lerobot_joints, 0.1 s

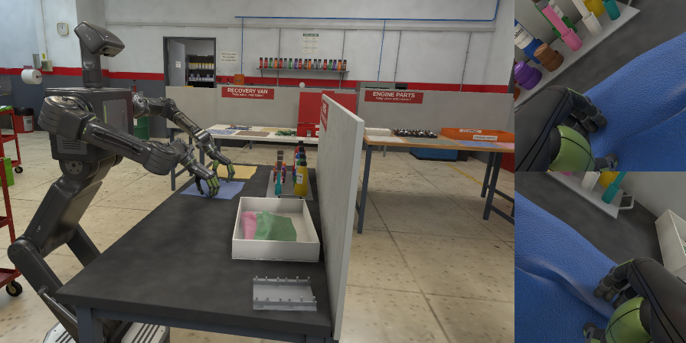R joints 66 -9 -97 91 -154 93 -74, 392 169 15, 4 9 -100, 100 -4 4, 35, tips 16 25 123, 21 74 125, 5 77 125, -12 73 122, -27 75 109. L joints 28 87 -56 117 44 -33 53, 412 372 17, 4 -10 -99, -100 3 -4, 35, tips 15 -23 124, 21 -73 125, 4 -73 125, -12 -73 122, -27 -76 110. Torso joints 437. Base. Camera 765 -1188 481, -12 96 -25, 99 13 4
{"right_j1.pos": 65.5, "right_j2.pos": -9.0, "right_j3.pos": -97.2, "right_j4.pos": 91.1, "right_j5.pos": -153.6, "right_j6.pos": 93.0, "right_j7.pos": -74.4, "right_grip.pos": 37, "right_thumb_x.pos": 16.1, "right_thumb_y.pos": 25.1, "right_thumb_z.pos": 123.0, "right_index_x.pos": 21.1, "right_index_y.pos": 73.9, "right_index_z.pos": 124.8, "right_middle_x.pos": 4.5, "right_middle_y.pos": 77.1, "right_middle_z.pos": 124.7, "right_ring_x.pos": -12.5, "right_ring_y.pos": 72.9, "right_ring_z.pos": 121.6, "right_little_x.pos": -27.4, "right_little_y.pos": 75.1, "right_little_z.pos": 109.4, "left_j1.pos": 27.7, "left_j2.pos": 86.5, "left_j3.pos": -56.3, "left_j4.pos": 117.0, "left_j5.pos": 43.7, "left_j6.pos": -32.8, "left_j7.pos": 53.3, "left_grip.pos": 37, "left_thumb_x.pos": 15.3, "left_thumb_y.pos": -22.8, "left_thumb_z.pos": 124.0, "left_index_x.pos": 20.6, "left_index_y.pos": -72.7, "left_index_z.pos": 125.5, "left_middle_x.pos": 4.0, "left_middle_y.pos": -73.2, "left_middle_z.pos": 125.2, "left_ring_x.pos": -12.1, "left_ring_y.pos": -73.4, "left_ring_z.pos": 121.8, "left_little_x.pos": -27.1, "left_little_y.pos": -75.7, "left_little_z.pos": 109.6, "t1.pos": 437.3, "forward.pos": 0.0, "left.pos": 0.0, "turn_left.pos": 0.0}

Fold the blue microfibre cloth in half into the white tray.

{"right_j1.pos": 65.3, "right_j2.pos": -9.0, "right_j3.pos": -97.6, "right_j4.pos": 90.7, "right_j5.pos": -153.8, "right_j6.pos": 92.8, "right_j7.pos": -74.3, "right_grip.pos": 43, "right_thumb_x.pos": 15.1, "right_thumb_y.pos": 18.6, "right_thumb_z.pos": 124.5, "right_index_x.pos": 21.1, "right_index_y.pos": 76.0, "right_index_z.pos": 125.3, "right_middle_x.pos": 4.0, "right_middle_y.pos": 77.2, "right_middle_z.pos": 125.2, "right_ring_x.pos": -12.5, "right_ring_y.pos": 76.0, "right_ring_z.pos": 121.6, "right_little_x.pos": -27.4, "right_little_y.pos": 78.3, "right_little_z.pos": 109.4, "left_j1.pos": 27.3, "left_j2.pos": 86.3, "left_j3.pos": -56.6, "left_j4.pos": 116.7, "left_j5.pos": 43.0, "left_j6.pos": -32.4, "left_j7.pos": 53.7, "left_grip.pos": 44, "left_thumb_x.pos": 14.3, "left_thumb_y.pos": -15.8, "left_thumb_z.pos": 125.0, "left_index_x.pos": 20.5, "left_index_y.pos": -72.6, "left_index_z.pos": 125.5, "left_middle_x.pos": 4.0, "left_middle_y.pos": -74.1, "left_middle_z.pos": 125.9, "left_ring_x.pos": -12.0, "left_ring_y.pos": -73.5, "left_ring_z.pos": 121.8, "left_little_x.pos": -27.1, "left_little_y.pos": -75.5, "left_little_z.pos": 109.6, "t1.pos": 437.1, "forward.pos": 0.0, "left.pos": -0.1, "turn_left.pos": 0.0}
